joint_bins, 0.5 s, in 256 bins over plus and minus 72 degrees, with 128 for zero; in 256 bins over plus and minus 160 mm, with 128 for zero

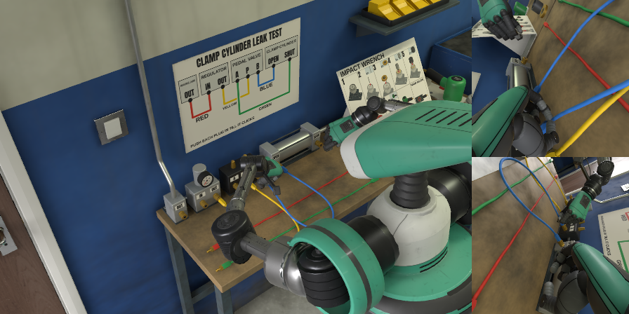R joints 74 70 -79 84 119 -47 -95, 566 -341 86, 47 -6 -88, 13 99 0, 8, tips 17 31 106, 18 64 108, 6 43 74, -10 40 66, -21 39 60. L joints 74 11 -81 61 79 -42 -51, 610 -81 32, 39 3 -92, -5 100 1, 0, tips 18 -39 107, 19 -53 108, 7 -46 62, -10 -43 56, -22 -42 50. Torso joints 269. Base. Camera -374 671 1139, 66 -43 -62, -58 -81 -6

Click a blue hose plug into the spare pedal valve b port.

128 129 128 130 128 128 128 20 128 128 128 128 128 128 128 128 128 128 128 128 128 128 128 128 132 126 139 122 128 138 1 128 128 128 128 128 128 128 128 128 128 128 128 128 128 128 128 128 128 128
